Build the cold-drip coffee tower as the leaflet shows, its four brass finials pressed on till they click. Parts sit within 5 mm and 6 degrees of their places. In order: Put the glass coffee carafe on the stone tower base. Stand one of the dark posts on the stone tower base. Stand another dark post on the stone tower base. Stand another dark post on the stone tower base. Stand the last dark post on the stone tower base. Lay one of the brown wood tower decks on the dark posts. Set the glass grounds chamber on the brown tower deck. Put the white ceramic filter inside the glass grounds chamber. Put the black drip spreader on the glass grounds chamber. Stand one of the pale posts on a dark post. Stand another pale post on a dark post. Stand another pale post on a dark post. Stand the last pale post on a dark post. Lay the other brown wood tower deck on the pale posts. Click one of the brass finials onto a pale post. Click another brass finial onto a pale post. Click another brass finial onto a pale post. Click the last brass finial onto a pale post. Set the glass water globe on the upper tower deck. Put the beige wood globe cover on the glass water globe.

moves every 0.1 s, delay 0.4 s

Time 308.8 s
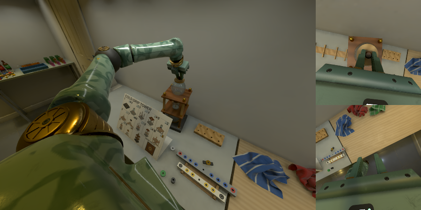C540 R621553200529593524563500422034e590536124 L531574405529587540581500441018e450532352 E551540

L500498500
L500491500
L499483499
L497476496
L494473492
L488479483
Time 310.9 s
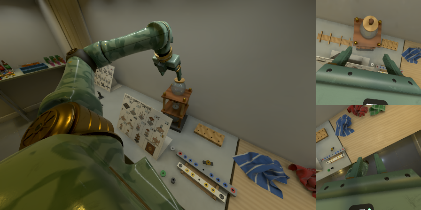C540 R621553200529593524563500422034e590536124 L513559377530586540581500441090e429532346 E551540

hold
hold
hold
hold
hold
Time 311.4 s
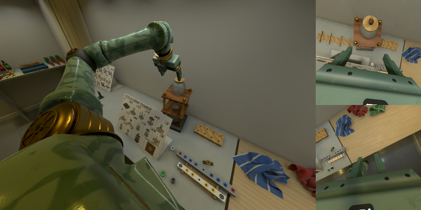C540 R621553200529593524563500422034e590536124 L513559377530587540581500441090e429532346 E551540

done
